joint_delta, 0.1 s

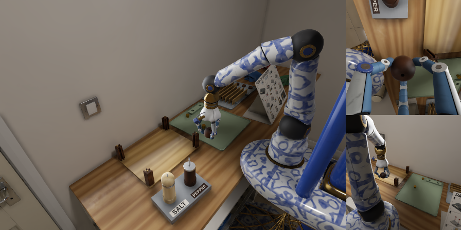R joints -78 7 -50 122 5 55 61, 357 168 204, 0 -2 -100, 81 -59 1, 46, tips 0 -32 146, 26 15 146, -26 15 146. Torso joints 574. Base. Camera -47 794 812, 59 -58 -56, -72 -69 -6

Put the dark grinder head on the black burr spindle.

R475533538442529533553485t500512496i486490494m515491494 B500500500
